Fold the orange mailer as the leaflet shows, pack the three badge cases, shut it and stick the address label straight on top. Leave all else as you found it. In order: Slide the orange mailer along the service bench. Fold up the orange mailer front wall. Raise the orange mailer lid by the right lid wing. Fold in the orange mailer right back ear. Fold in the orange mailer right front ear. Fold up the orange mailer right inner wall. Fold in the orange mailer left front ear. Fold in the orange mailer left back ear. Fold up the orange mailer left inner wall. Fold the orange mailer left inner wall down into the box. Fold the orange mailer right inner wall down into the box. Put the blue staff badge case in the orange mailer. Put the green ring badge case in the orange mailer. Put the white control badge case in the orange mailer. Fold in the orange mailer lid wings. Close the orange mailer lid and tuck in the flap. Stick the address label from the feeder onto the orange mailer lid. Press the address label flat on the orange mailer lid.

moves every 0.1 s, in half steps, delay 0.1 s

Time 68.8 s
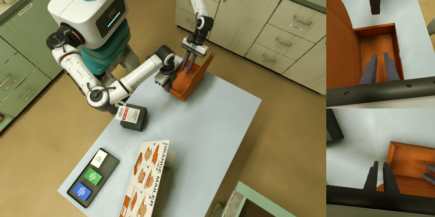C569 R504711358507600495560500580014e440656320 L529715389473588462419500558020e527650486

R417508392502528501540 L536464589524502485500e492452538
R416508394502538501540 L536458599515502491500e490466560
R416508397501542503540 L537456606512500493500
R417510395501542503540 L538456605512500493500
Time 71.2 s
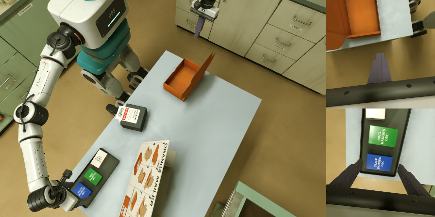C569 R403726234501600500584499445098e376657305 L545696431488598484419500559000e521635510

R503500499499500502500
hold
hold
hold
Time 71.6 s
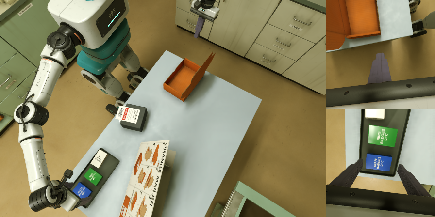C569 R403726234500600499584499445098e376657305 L545696431488598484419500559000e521635510

hold
R499498502 L497498501
R496498502 L496496502
R496498502
hold
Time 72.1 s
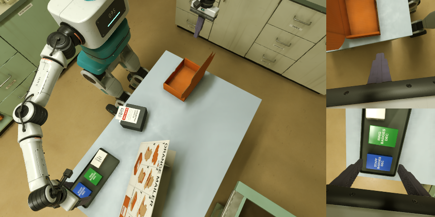C569 R403725234500600499584499445098e376657305 L544696431488598484419500559000e521635510

hold
R500504500
R497518501
R496534500
R496542500e507504497
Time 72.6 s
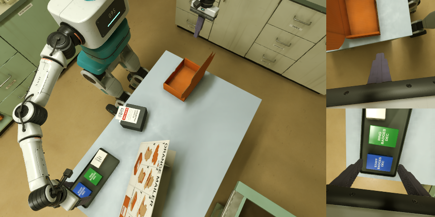C569 R403727234500600499584499445098e375657305 L544696432488598484419500559000e521635510

R496540500502500501475e510504499
R497524501
hold
hold
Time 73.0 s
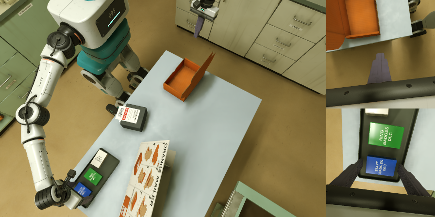C569 R402735234500600500584500445098e377658305 L544696432488598484419499559000e521635510

hold
L500500500
R500496500
R500478500500500500492
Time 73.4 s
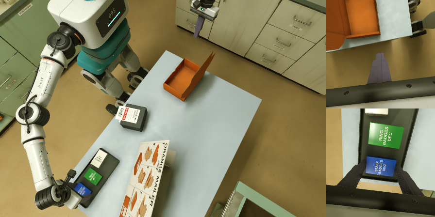C569 R402734234500600500584500445079e377658305 L544696431488598484419500559000e521635510

R504456505
R523452531
R543458563
R554462582
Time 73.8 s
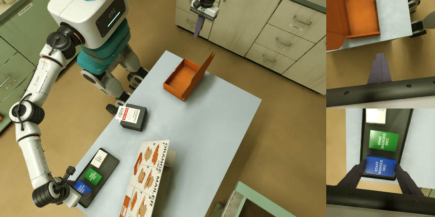C569 R405726239500600499584500445079e373656305 L544696431488598484419500559000e521635510

R564458593
R571458600
R574462604
R575468605503502499500
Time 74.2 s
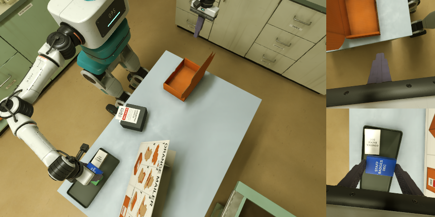C569 R419717259499600499584500445079e363653308 L544696431488598484419499559000e521635510

R578474604
R581480604
R583484605
R583484605501502498500
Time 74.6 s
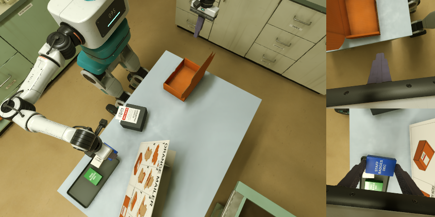C569 R436712281499600499583500445079e365653308 L544696431488598484419500559000e521635510

R581484604e556502483
R581486604e569502485
R582488602503500499500e580504487
R582492602e589502490
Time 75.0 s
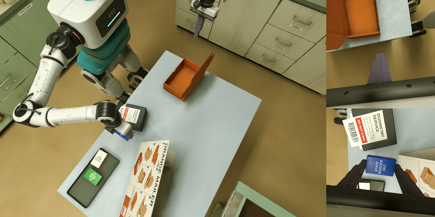C569 R454709304500600499583500444079e378654304 L544696432488598484419500559000e521635510

R581492604503502499500
R582496602
R582500602
R582504602
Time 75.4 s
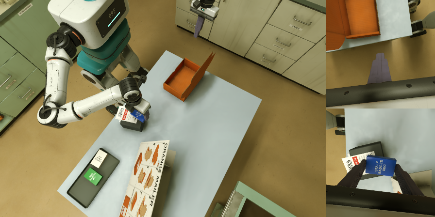C569 R472707326499600500582501443079e399655303 L544696431488598484419500559000e521635510

R583504600499502497500
R583506600
R582506602
R582506602
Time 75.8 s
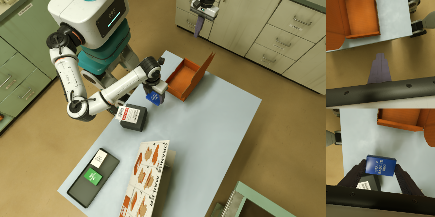C569 R490709348500600500582500442079e424656310 L544696431488598484419500559000e521635510

R583506600501502498500
R583506600
R583508600
R584510599
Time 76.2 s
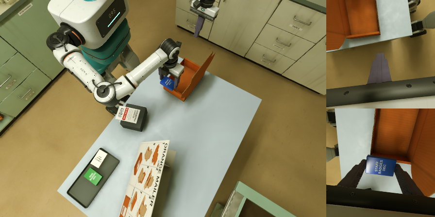C569 R508710370499600500581500441079e446656325 L544696431488598484419500559000e521635510

R588512596
R587518586
R581524570
R576528556501500498500
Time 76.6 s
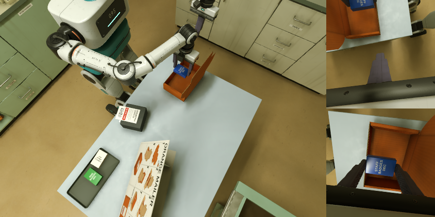C569 R527713390499600500581501441079e462655348 L544696432488598484419500559000e521635510

R555520533
R526508512499500497500
hold
R499500497
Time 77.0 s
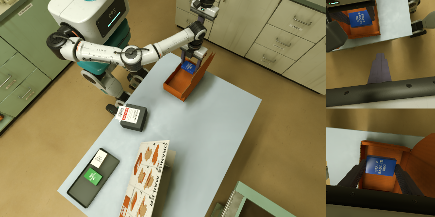C569 R536717396500600500581500441079e468654365 L544696432488598484419500559000e521635510

hold
R501532498
R502572497
R504576498
